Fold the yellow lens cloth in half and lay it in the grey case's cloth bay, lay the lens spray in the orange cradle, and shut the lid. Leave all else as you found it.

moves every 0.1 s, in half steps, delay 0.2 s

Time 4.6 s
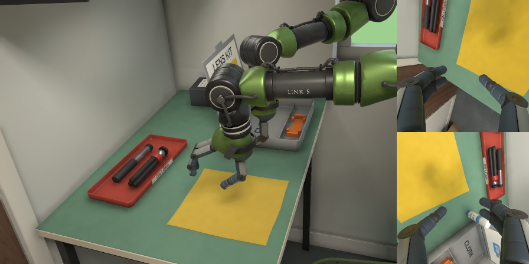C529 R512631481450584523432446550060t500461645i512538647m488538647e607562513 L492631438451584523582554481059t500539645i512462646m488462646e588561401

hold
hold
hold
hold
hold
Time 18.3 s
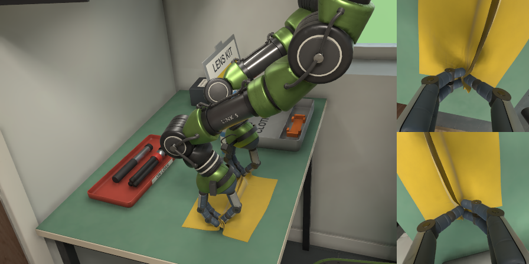C529 R512659478493600503417493556000t500493642i512505646m488506644e572556503 L494660435496600501597504476000t500510643i512496644m488495645e547556414

L502476500t500494498
hold
L500494500
Li500506498m500505498
hold
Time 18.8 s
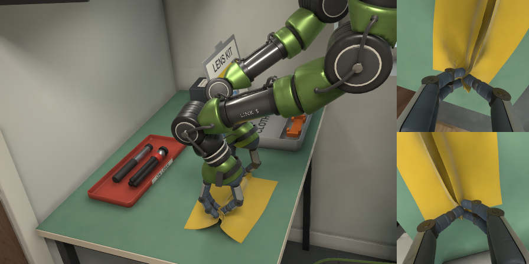C529 R512659478493600503417493556000t500493642i512505646m488506644e572556503 L494654435485599503596515476000t500510643i512496645m488495645e559560410

hold
R504494499501500504500 L504496501500500502500
R504484499504500509500 L504490501503500505500
R503466497508498519500 L504478501507498513500
R503442495513496530500 L504462501512498520500
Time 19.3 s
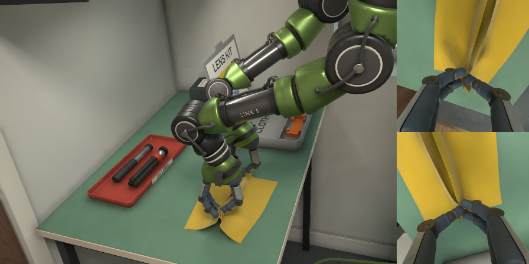C529 R512659478493600503417492556000t500493642i512505646m488506644e572556503 L494654435485599504596516476000t500510643i512496645m488495645e560560410

R507414494517496541500 L507438503516498529500
R507390494521496551500 L509412502520498539500
R509376496522498555500 L509394502522498546500
R507374496519500553500 L508386500521498549500
R506392499516500546500 L506398499517500543500
